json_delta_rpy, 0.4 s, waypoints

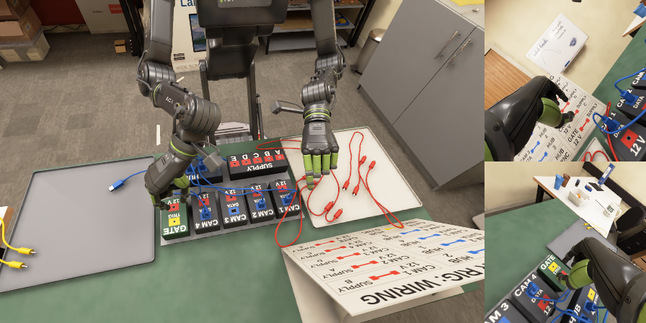R 603 -264 124, 18 5 -98, 30 -96 1, 13, tips 15 27 125, 15 66 125, 6 43 74, -10 41 66, -21 39 60. L 626 55 166, 66 -5 -75, -67 41 -61, 12, tips 15 -27 124, 15 -66 125, 6 -43 74, -10 -41 66, -21 -39 59. Base. Camera 847 -177 625, -54 15 -82, 20 98 5

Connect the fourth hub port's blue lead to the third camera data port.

{"right": {"position": {"x": -5.2, "y": -34.5, "z": -7.6}, "rotation": {"roll": -1.8, "pitch": 5.7, "yaw": 14.9}, "thumb": {"thumb_x": 0.2, "thumb_y": 0.1, "thumb_z": 0.0}, "index": {"index_x": 0.0, "index_y": -0.2, "index_z": 0.0}, "middle": {"middle_x": -0.3, "middle_y": 0.2, "middle_z": -0.9}, "ring": {"ring_x": 0.0, "ring_y": 0.0, "ring_z": -0.2}, "little": {"little_x": 0.3, "little_y": 0.0, "little_z": 0.1}}, "left": {"position": {"x": -0.4, "y": 0.5, "z": 0.1}, "grip": 0.14, "thumb": {"thumb_x": 0.1, "thumb_y": 0.0, "thumb_z": 0.0}, "index": {"index_x": 0.3, "index_y": -0.2, "index_z": 0.0}, "middle": {"middle_x": 0.0, "middle_y": 0.2, "middle_z": 0.4}, "ring": {"ring_x": 0.0, "ring_y": -0.1, "ring_z": -0.5}, "little": {"little_x": 0.5, "little_y": -0.4, "little_z": -1.3}}, "base": {"forward": -0.2, "left": 0.0, "turn_left": 0.0}}
